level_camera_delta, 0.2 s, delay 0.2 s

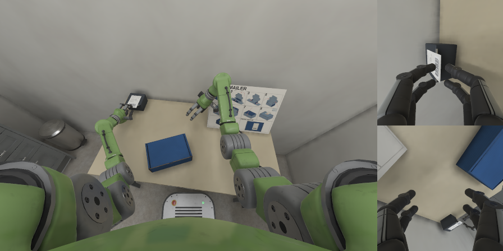R 42 634 497, -45 89 -3, -59 -32 -74, 98, tips 18 -57 147, 18 58 147, -18 57 147, -18 -57 147. L -410 697 577, 12 45 88, -6 89 -45, 18, tips 19 17 147, 18 -17 147, -18 -17 146, -18 16 147. Base. Head 0 57. Camera 1587, 0 84 54, 100 0 0

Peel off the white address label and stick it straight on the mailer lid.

R500500500500500500499t500500500i500500500m500499500r500500500 L504513536503500500501t500500500i500500500m500500500r500500500 B500500500
